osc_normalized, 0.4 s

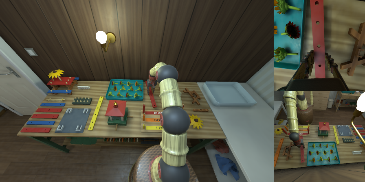R 708 -250 62, 1 -1 -100, -21 -98 1, 39. Base. Camera 57 160 927, 62 -24 -75, -35 -94 0

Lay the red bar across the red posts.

[-0.306, 0.006, 0.386, 0.004, -0.003, 0.422, 0.62, 0.000, 0.000, 0.000]
